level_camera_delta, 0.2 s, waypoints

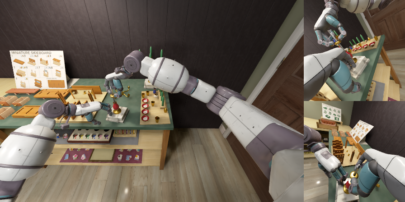R -228 395 535, -20 96 -20, -80 -4 60, 14, tips 24 32 135, 27 76 136, 9 56 78. L -294 521 471, 24 94 23, -69 33 -64, 61, tips 22 -17 153, 30 -98 155, 5 -99 154. Base. Head -24 40. Camera 565, 0 64 77, 100 0 0

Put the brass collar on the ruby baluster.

R500532500500500500486t500502498i501495498m500500500 L499504500499500501499t500501500i500500500m500502501 B500500500
